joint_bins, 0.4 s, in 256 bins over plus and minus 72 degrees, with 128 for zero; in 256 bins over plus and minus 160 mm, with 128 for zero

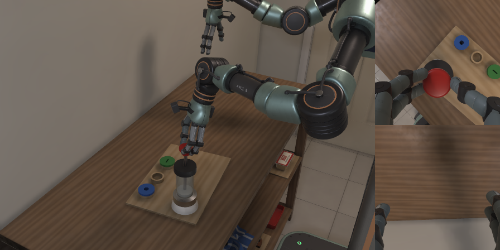R joints 48 -18 66 -13 -115 -82, 615 -86 307, 0 0 -100, 0 100 0, 126, tips 0 -75 146, 12 74 147, -12 74 147. L joints -11 65 115 46 -83 158, 428 485 239, 22 22 -95, 70 -71 -1, 29, tips 0 24 145, 12 -21 146, -12 -23 146. Torso joints 927. Base. Camera -33 1335 928, 40 -74 -54, -88 -47 0

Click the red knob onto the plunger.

128 128 128 128 128 128 255 128 128 128 128 128 128 128 128 128 129 123 126 125 127 125 31 128 137 131 128 122 130 128 122 130 128 128 128 128
